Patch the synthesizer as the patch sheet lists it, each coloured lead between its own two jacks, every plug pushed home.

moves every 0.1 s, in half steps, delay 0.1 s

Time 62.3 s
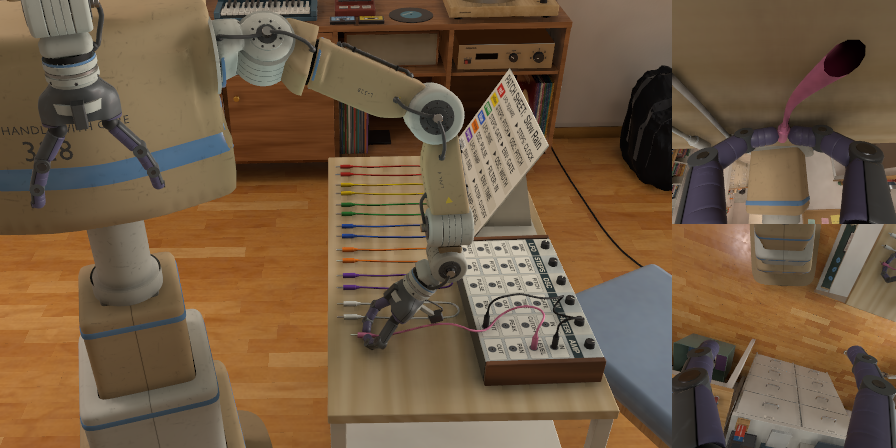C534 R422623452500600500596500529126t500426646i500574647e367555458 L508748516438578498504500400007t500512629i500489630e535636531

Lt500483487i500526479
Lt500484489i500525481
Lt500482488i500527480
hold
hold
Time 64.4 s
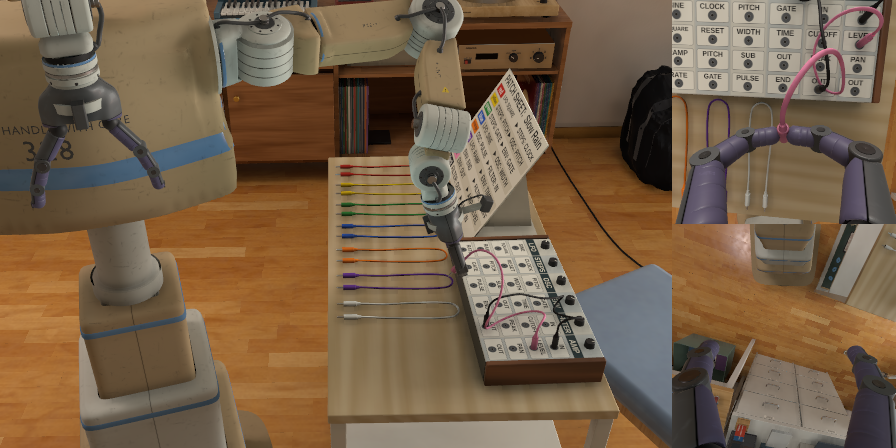C534 R422623452500600500596500529126t500426646i500574647e367555457 L556711523537593507514502401005t500510630i500489631e536610559

L573500511506494449500
L566512512506496457500
L554524510504498463500
L533540507503498475500
L517552505502498486500
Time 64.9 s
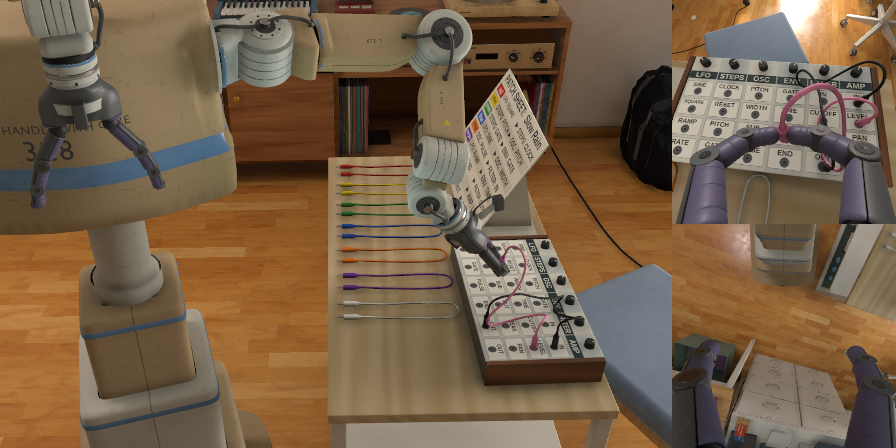C534 R422623452500600500596500529126t500426646i500574647e367555457 L575714526569571513518500402005t500510630i500489631e539617547

L502546503501500494500
L498532501
L497516502t500483487i500528478
Lt500486490i500523483
Lt500490493i500519487
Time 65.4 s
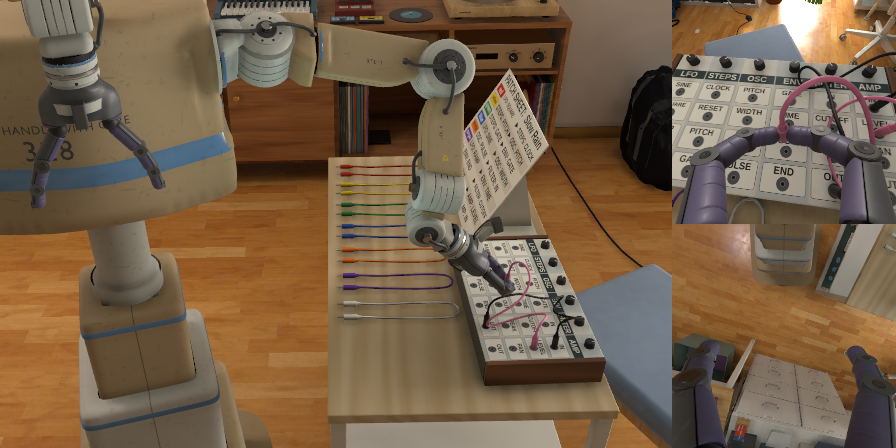C534 R422623452500600500596500529126t500426646i500574647e367555457 L576723526572568513518500402005t500510630i500489631e539622542

Lt500492495i500516490
L497498500
L492506499502500493500
L486514496504500486500t500491494
L486520496504500486500
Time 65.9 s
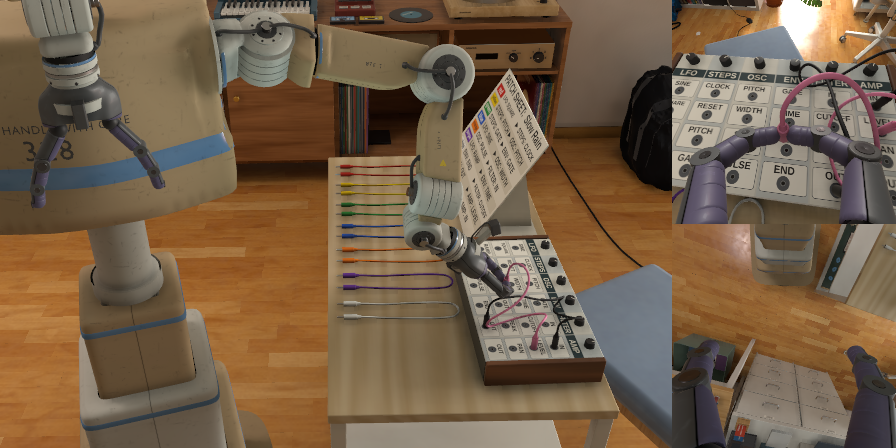C534 R422623452500600500596500529126t500426646i500574647e367555457 L575725526575565514518501402005t500510630i500489631e539626537

L488522497505498491500t500489493i500519488
L490518500503500495500t500487491i500522485
L493512501t500485489i500524482
L496510501t500483488i500526480
L494508499t500482486i500529477e496510483
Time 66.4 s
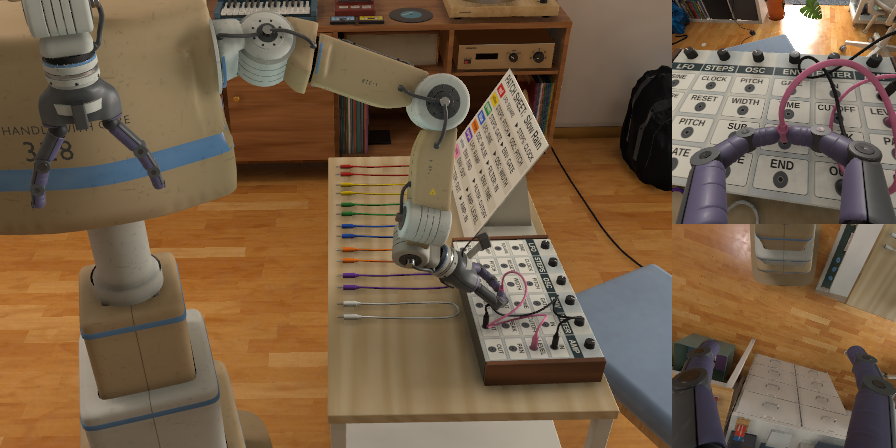C534 R422623452500600500596500529126t500426646i500574647e367555457 L574730525577561516519501402005t500510630i500489631e537632532

Lt500481485i500530476
L496502501
hold
hold
L497506500
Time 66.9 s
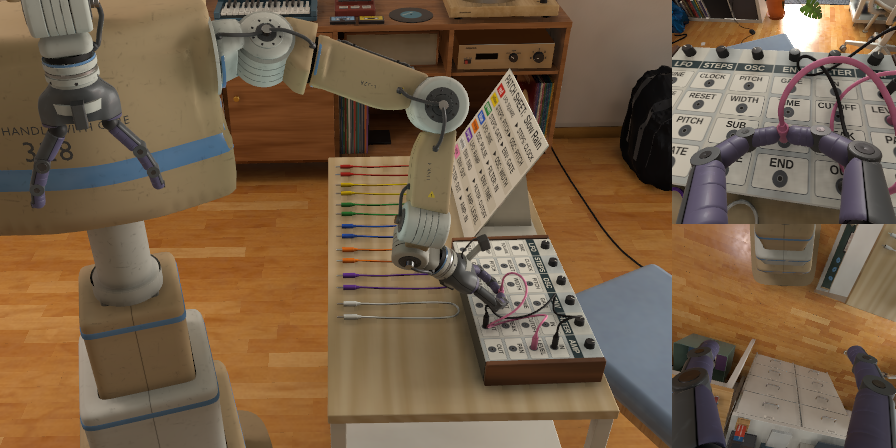C534 R422623452500600500596500529126t500426646i500574647e367555458 L574730525577561515519501402005t500510630i500489631e537633531

L497512500
L496512501
L496510501
L497512500
L498514501
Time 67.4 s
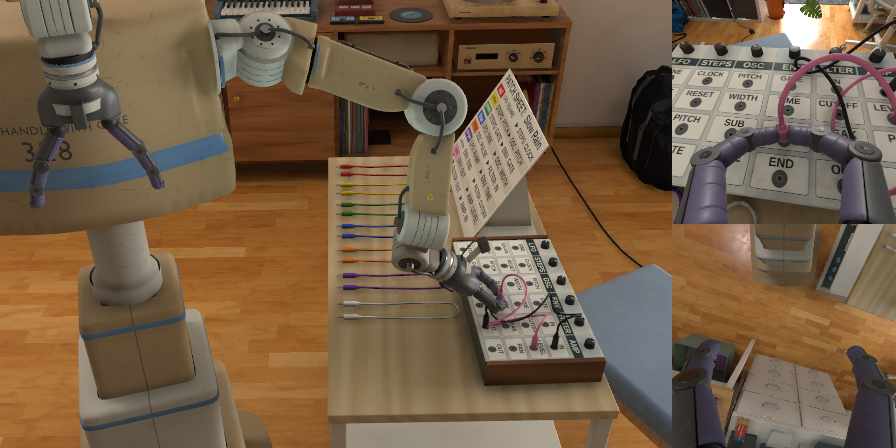C534 R422623452500600500596500529126t500426646i500574647e368555458 L574731525577561515519501402005t500510630i500489631e536633530

L498516501
L498514501
L498518501
L498520501
L498518501
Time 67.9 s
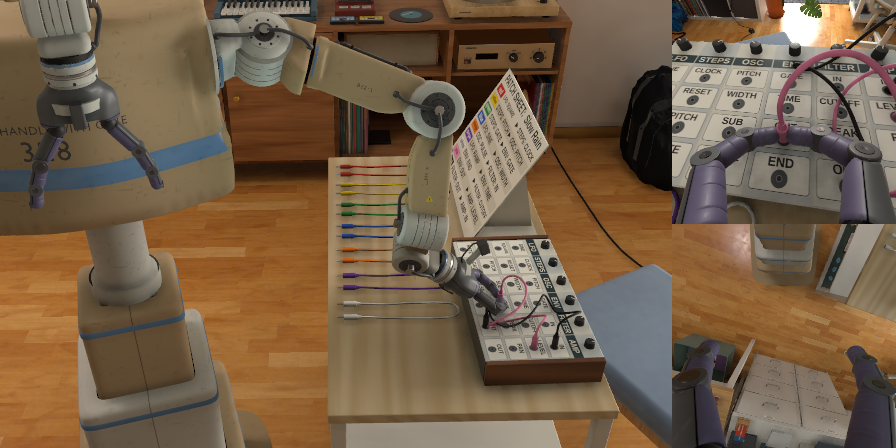C534 R422623452500600500596500529126t500426646i500574647e368556458 L574733525577562515519500402005t500510630i500488631e536634530

L500518500
hold
hold
hold
L498506501t500483488i500528479
L498498501t500492494i500516489
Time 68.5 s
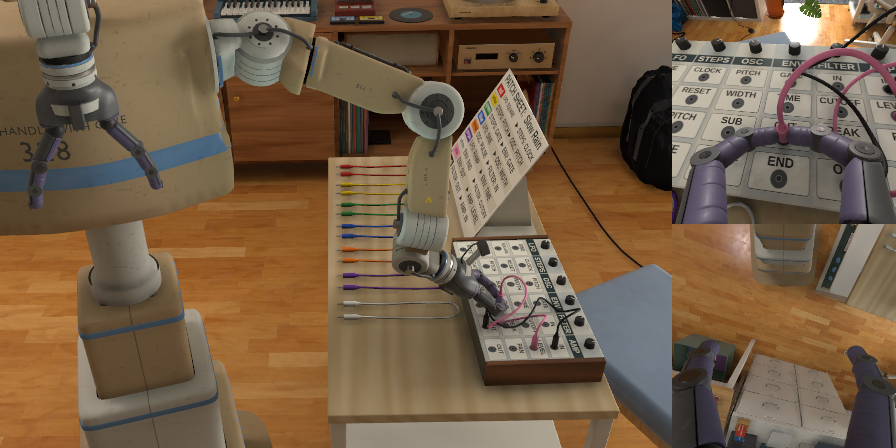C534 R422623452500600500596500529126t500426646i500574647e368556458 L574733525577562515519500402005t500510630i500489631e536634530

L500496500t500503499i500501497
Lt500507500i500495499
Lt500508501i500494500
Li500493501
Lt500505501i500497501
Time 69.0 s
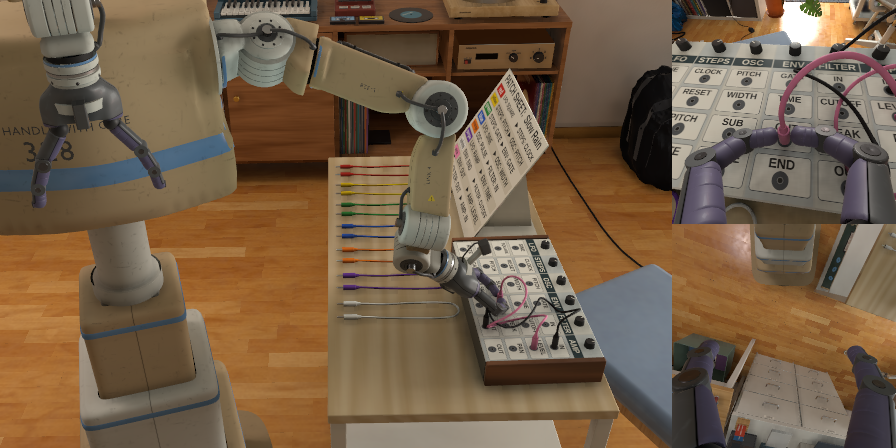C534 R422623452500600500596500529126t500426646i500574647e367555458 L575733525577562515518501402015t500516630i500485630e536634530

hold
Li500501500
Lt500504500i500498500
L494486499t500517499i500486500
L496466501501500502500t500521500i500484501
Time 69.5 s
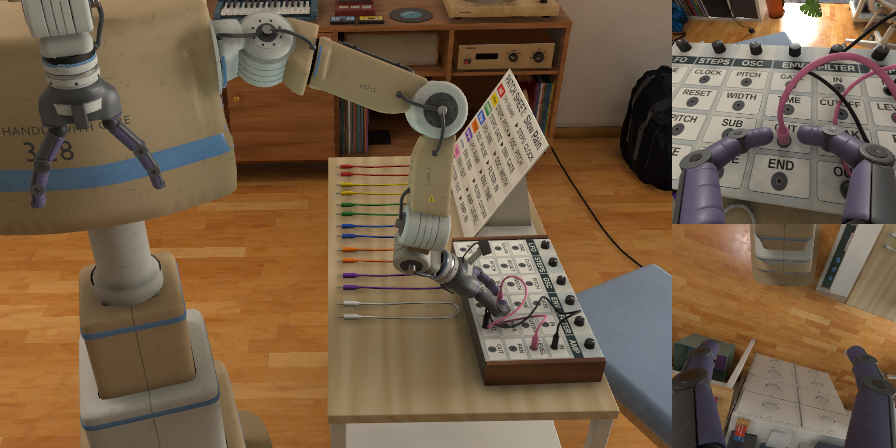C534 R422623452500600500596500529126t500426646i500574647e367555458 L574732525577562515519501402027t500524630i500480631e537633530

L497448500501500504500t500520500
L497436500499502506500
L494432502499502508500t500497501
L487434503499500511500t500492501
L464440503499500521500t500492501
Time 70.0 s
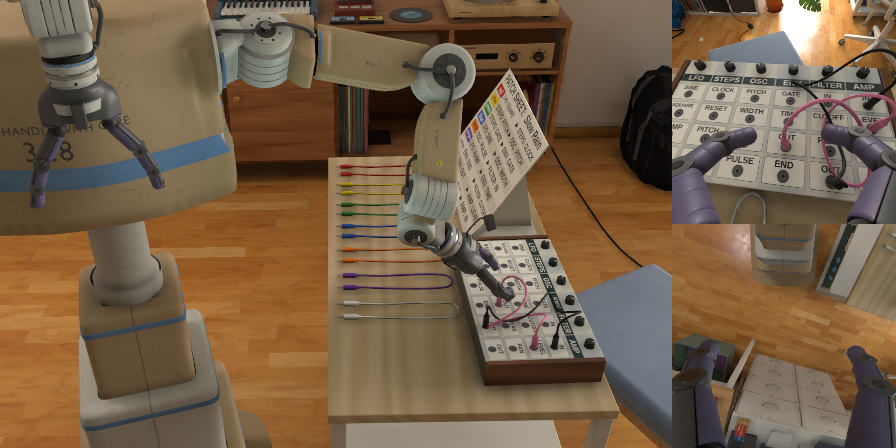C534 R422623452500600500596500529126t500426646i500574647e367555458 L573716525572568514518502402054t500538631i500467631e539621542

L440452505498502532500
L418460507496504539500
L403466506493504546500
L395472507494502551500
L394478508496504552500
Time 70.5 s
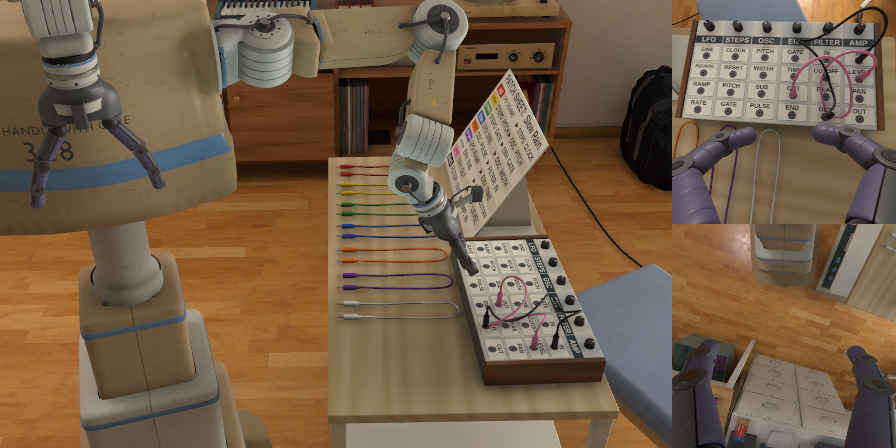C534 R422623452500600500596500529126t500426646i500574647e367555458 L551707527543590509514504401051t500534631i500467631e536610559

L394488508496504552500e480486549
L398500507494504551500t500499499i500503499e481492541
L404520505494502553500t500489499i500512499e487498528
L417538505494502553500t500489499i500512499
L428554503494504553500t500490499i500512499
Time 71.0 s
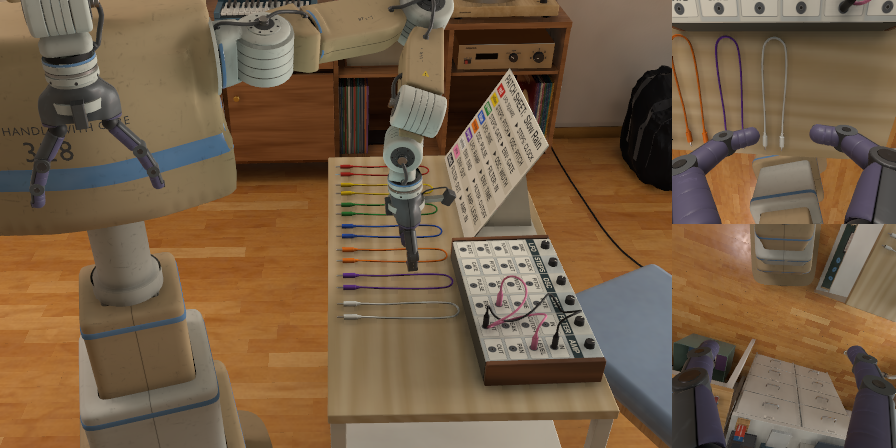C534 R422623452500600500596500529126t500426646i500574647e367556458 L525710528498600504509504400034t500526631i500475631e533608567

L434564504494504553500t500494500i500505500
L440568505493504552500t500497500i500505500
L441568503493502549500t500499500
L450558504493502542500t500498500i500503500
L457548507493502536500t500497500
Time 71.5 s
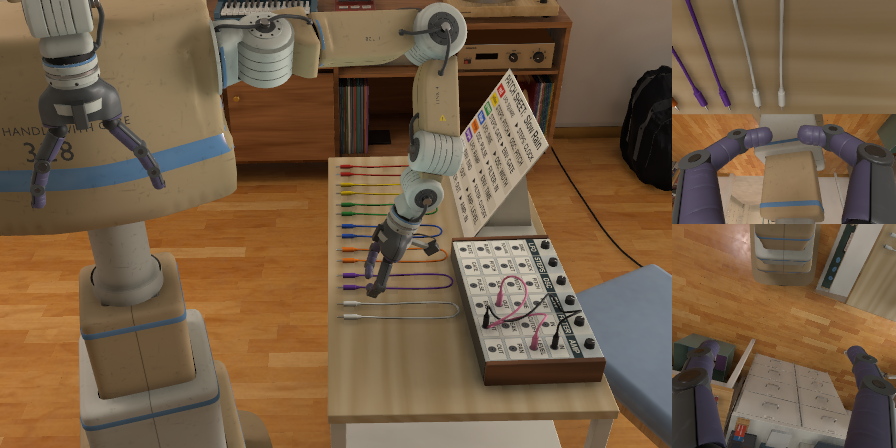C534 R422623452500600500596500529126t500426646i500574647e367556458 L508728529454589500504502400021t500520630i500483631e538615554

L467536506496502527500t500498499i500504499
L475524504497502518500t500499500i500501500
L486512501t500498498i500504498
L494502502500500503500t500499500i500499500
hold
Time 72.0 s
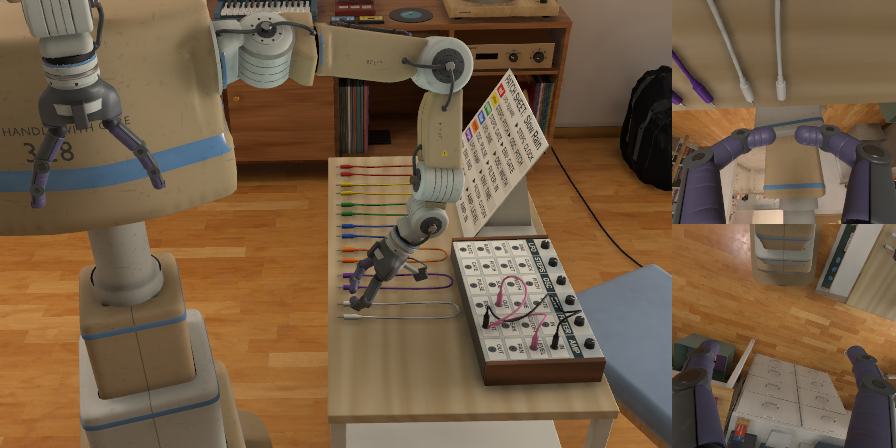C534 R422623452500600500596500529126t500426646i500574647e367556458 L502734529441581499502500400015t500517629i500486629e539621546

Lt500500501
hold
hold
L497498500
L499498498
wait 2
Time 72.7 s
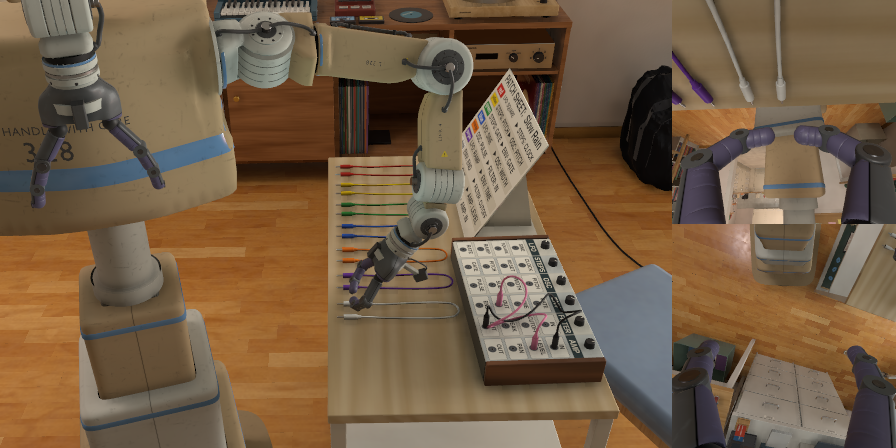C534 R422623452500600500596500529126t500426646i500574647e367556458 L502734529441581499502500400017t500517630i500484630e539621545

L497514502499500506500e497522490
L497534502499500511500e495542471
L497546502500500516500
L498548501499500518500
L498538497500500513500
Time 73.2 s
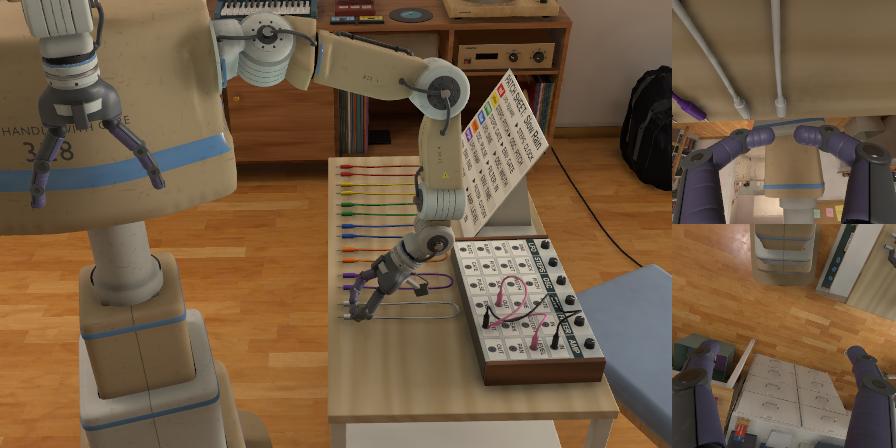C534 R422623452500600500596500529126t500426646i500574647e367555458 L502743529432573499502500400017t500517630i500484630e537633538

L498524491501500507500
L498514488
L498510488
Li500499501
L500500497499500498500
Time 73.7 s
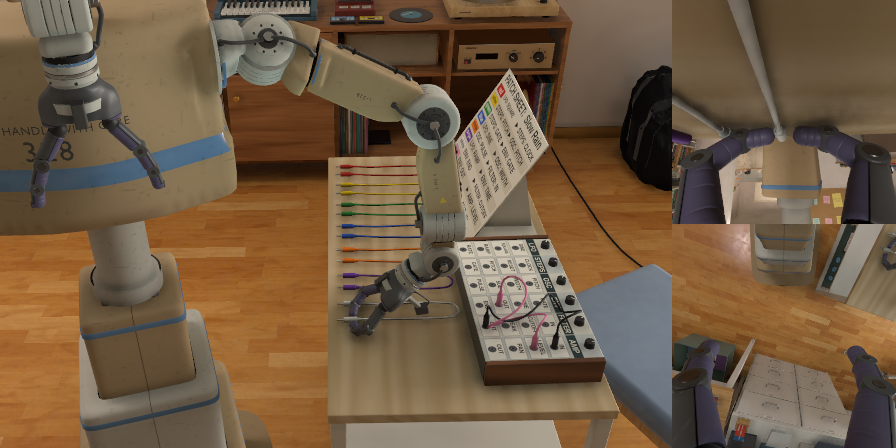C534 R422623452500600500596500529126t500426646i500574647e367555458 L502748527429571499502501400016t500516629i500484630e534639534

L500500500
Lt500496501i500504501
hold
hold
Lt500497500i500505500
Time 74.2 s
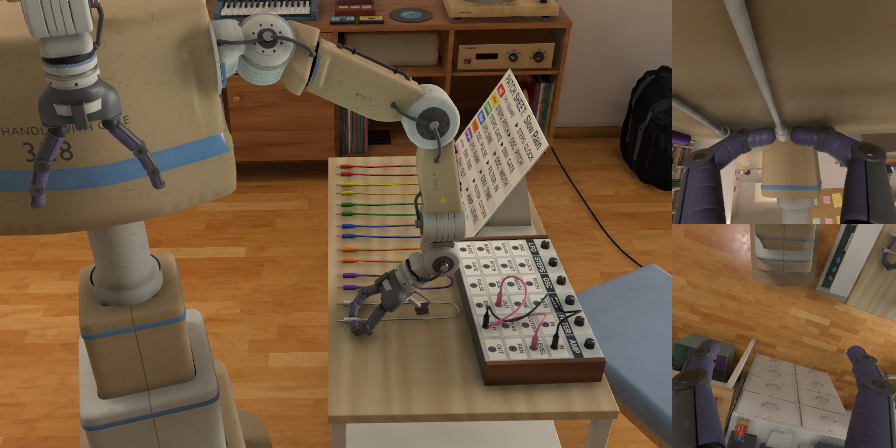C534 R422623452500600500596500529126t500426646i500574647e368556458 L502748527429571499502500400010t500513630i500486630e534639534

Lt500497500i500505500
Li500502500
Lt500499498i500505497
Lt500492494i500516490
Lt500485489i500525481
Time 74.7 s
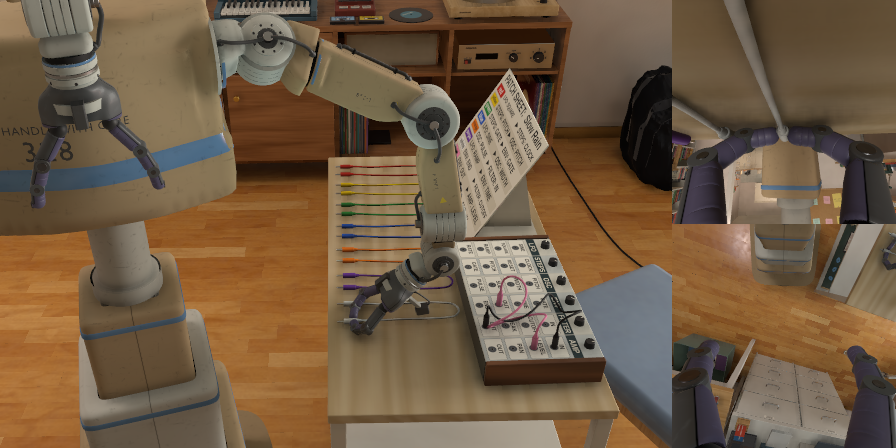C534 R422623452500600500596500529126t500426646i500574647e368556458 L502748526429571499502500400006t500511629i500488630e534639534

Lt500483488i500526480
Li500527480
Lt500482488
hold
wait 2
L498482501500498490500
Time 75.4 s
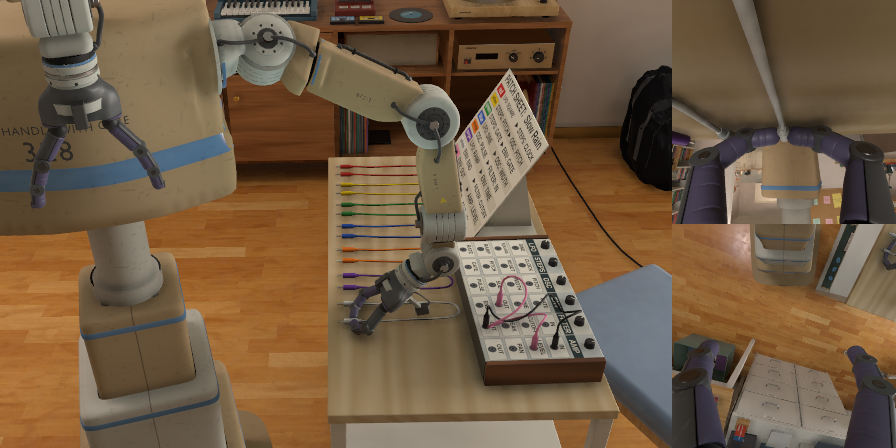C534 R422623452500600500596500529126t500426646i500574647e367555458 L502748526429571499502500400005t500511629i500489630e534639534

L501464502501498482500
L514442502500500472500t500484488i500526480
L530428502501500463500t500487491i500521485
L547422501502500455500t500491494i500516490
L564418500501500450500
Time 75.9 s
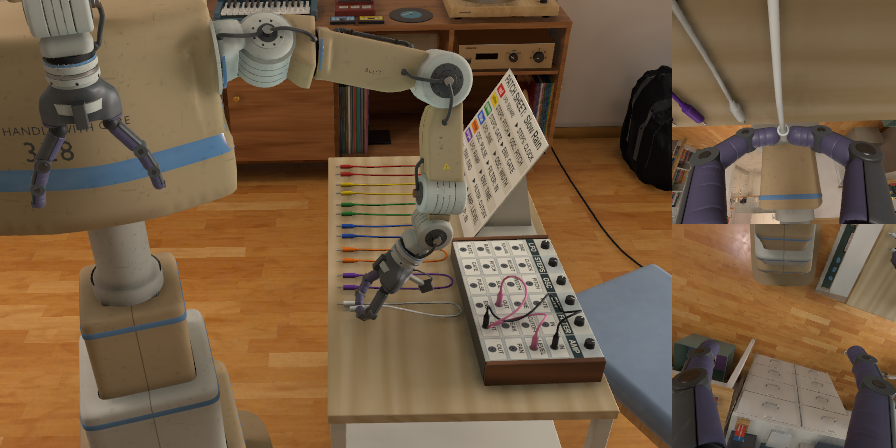C534 R422623452500600500596500529126t500426646i500574647e367555458 L507736526449586498503500400005t500511630i500489630e539619549

L574416500503500449500t500489492i500519487
L574422500503500449500t500487490i500522484
L574434500504500448500t500485489i500524482
L574444500503500446500t500483487i500526479
L572458497502500448500i500527478
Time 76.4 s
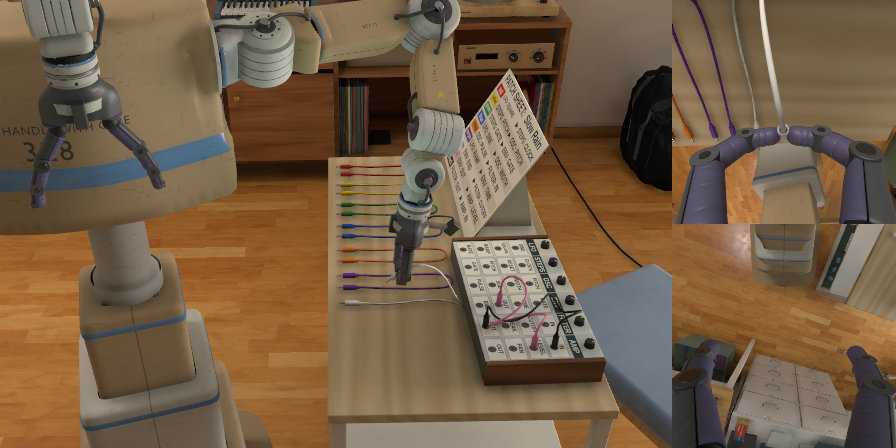C534 R422623452500600500596500529126t500426646i500574647e367556458 L529716526495600500503500400005t500511630i500489630e534607566

L571470499503498446500t500481486i500529478
L568482499503498446500
L567490497502500448500
L568496499502500448500
L566502499502498448500
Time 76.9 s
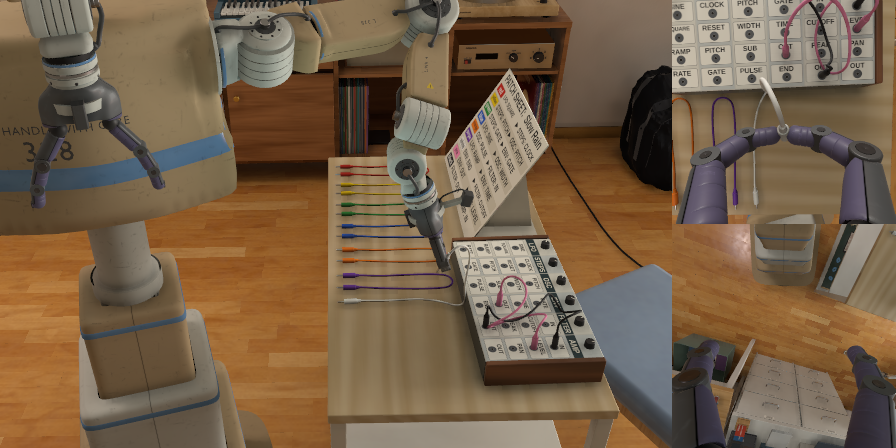C534 R422623452500600500596500529126t500426646i500574647e367556458 L550710526543590502504500400005t500511630i500489631e535609562

L558510499502498452500
L550520501502500460500
L534538501502500470500
L517552502501500482500
L506550501
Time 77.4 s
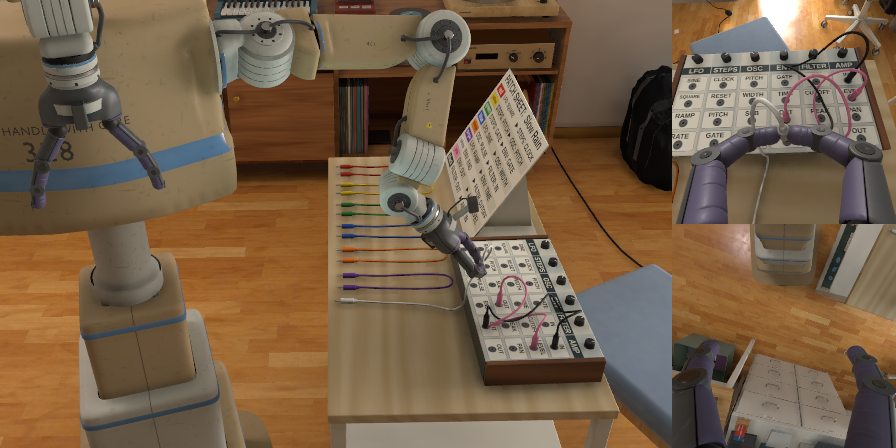C534 R422623452500600500596500529126t500426646i500574647e367555458 L564716525571570503504500400005t500511630i500489631e539618549

L500534500
L496518501
L496504501t500484488i500525481
Lt500487491i500520486
Lt500491494i500515491
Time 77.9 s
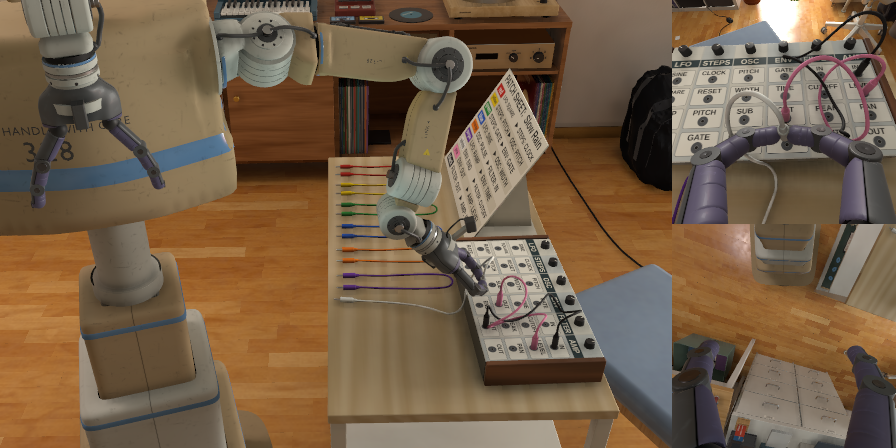C534 R422623452500600500596500529126t500426646i500574647e367555458 L565723525573569503504500400005t500511630i500489631e539622546

L497498500
L496506498502500499500
L495518497503500500500
L494522499503500500500
L496520501
